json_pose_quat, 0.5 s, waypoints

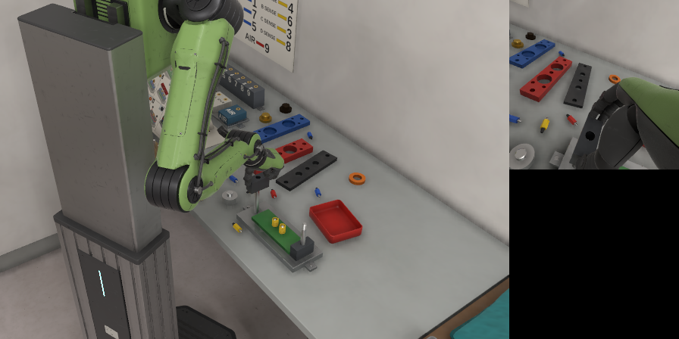R 253 -180 141, 10 27 -96, 92 -38 -1, 52, tips 15 11 125, 24 78 126, 6 78 126, -10 44 55. Base. Camera -797 -805 1085, 68 42 -60, 53 -84 2
{"arm": {"position": [0.253, -0.180, 0.141], "rotation": [0.083, -0.823, -0.550, -0.119], "gripper": 0.052, "thumb": [0.015, 0.011, 0.125], "index": [0.024, 0.078, 0.126], "middle": [0.006, 0.078, 0.126], "ring": [-0.010, 0.044, 0.055]}, "base": [0.000, 0.000, 0.000]}

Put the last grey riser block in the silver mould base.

{"arm": {"position": [0.252, -0.180, 0.079], "gripper": 0.037, "thumb": [0.017, 0.040, 0.120], "index": [0.023, 0.065, 0.124], "middle": [0.006, 0.064, 0.122], "ring": [-0.010, 0.043, 0.056]}}
